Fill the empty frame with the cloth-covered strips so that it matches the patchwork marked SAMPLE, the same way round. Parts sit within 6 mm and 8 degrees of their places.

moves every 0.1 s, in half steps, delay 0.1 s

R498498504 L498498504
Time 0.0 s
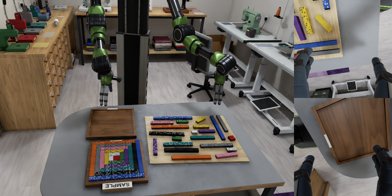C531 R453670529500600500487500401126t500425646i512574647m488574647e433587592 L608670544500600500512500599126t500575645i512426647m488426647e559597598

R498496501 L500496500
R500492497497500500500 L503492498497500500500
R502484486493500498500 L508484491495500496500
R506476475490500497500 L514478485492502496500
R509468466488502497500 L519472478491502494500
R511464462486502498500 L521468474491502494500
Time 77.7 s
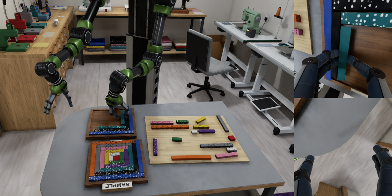C531 R390683515493598481438481424126t500425646i512574647m488574647e407607594 L475696520535593505407536490015t500517645i512484646m488484646e515639594

L507498492
L502500499
L495500504
hold
hold
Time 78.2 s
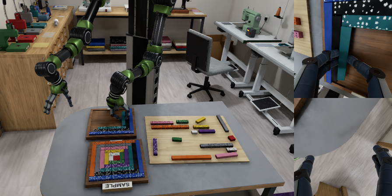C531 R390683515493598481438481424126t500425646i512574647m488574647e407607594 L476697518535593504407536490015t500517645i512484646m488484646e515639593

hold
hold
Lt500494498i500506498m500506498
Lt500498499i500502499m500502499
Lt500501500i500499500m500499500
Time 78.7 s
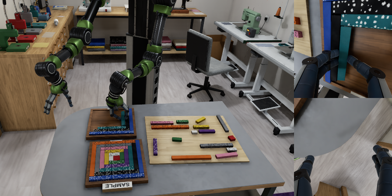C531 R390683515493598481438481424126t500425646i512574647m488574647e407607594 L475697518535593504407536490015t500517645i512484646m488484646e515639593

Lt500502500i500498500m500498500
Lt500503500i500497500m500497500
hold
Lt500501500
Lt500501500i500498500m500498500
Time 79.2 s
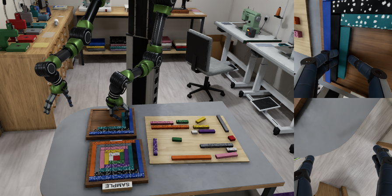C531 R390683515493598481438481424126t500425646i512574647m488574647e407607594 L475697518535593505407536490021t500520645i512481646m488482646e515639593

hold
L501492502
L501482502t500501500
L505470496
L512460489500500503500
L527456472499500506500
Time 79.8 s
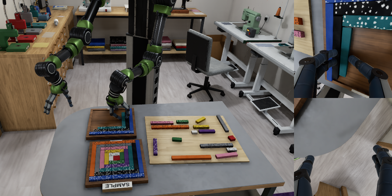C531 R390683515493598481438481424126t500425646i512574647m488574647e407607594 L476694518535593504407536490025t500521645i512480647m488480646e515639593

L545458456500500510500
L563464435498500514500
L582470416499502518500
L596478398498504521500
L606488388497504522500
